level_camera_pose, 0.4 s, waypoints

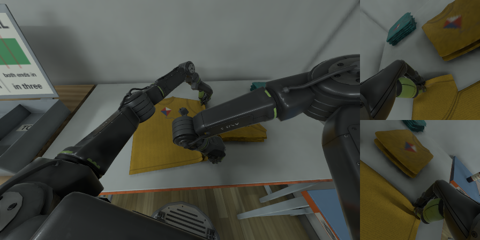R 115 444 229, 1 100 1, 98 -2 20, 0, tips 15 36 123, 21 47 125, 6 46 125, -12 47 122, -27 49 110. L 136 443 543, 1 100 0, -99 1 -13, 0, tips 16 -39 126, 22 -52 126, 6 -49 126, -12 -47 122, -27 -49 110. Base. Camera 461, 0 73 68, 100 0 0
R529611307501600501598498520000t500500500i500500500m500500500r500500500l500500500 L534611386501600500401501487000t500500500i500500500m500500500r500500500l500500500 B500500500

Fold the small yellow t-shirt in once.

R528606307t504530486i498482491m499492495r500501500 L533605386501600500401501487000t504461480i497521490m499511494r500499500
